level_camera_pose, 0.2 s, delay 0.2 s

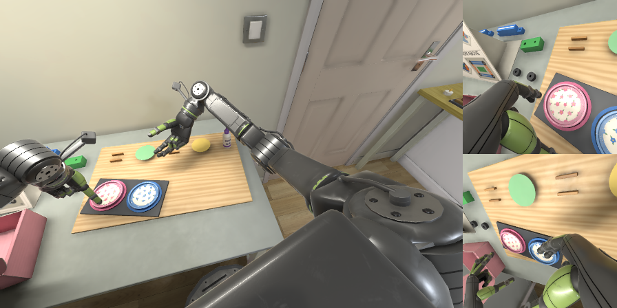R -241 422 390, -64 0 -77, -13 99 11, 86, tips 15 -4 124, 24 97 126, 6 98 125, -10 40 66, -21 39 60. L -417 476 245, 16 98 -11, 84 -20 -51, 95, tips 15 8 124, 24 -102 126, 6 -102 125, -10 -40 66, -21 -39 59. Base. Camera 590, 0 77 64, 100 0 0
R440605348436500423487599511086t500500500i500500500m500500500r500500500l500500500 L396619311516598489584480449095t500500500i500500500m500500500r500500500l500500500 B500500500

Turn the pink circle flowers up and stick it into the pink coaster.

R439605347436500423487599511087 L381605303517598489584480449095m500499500r500500499
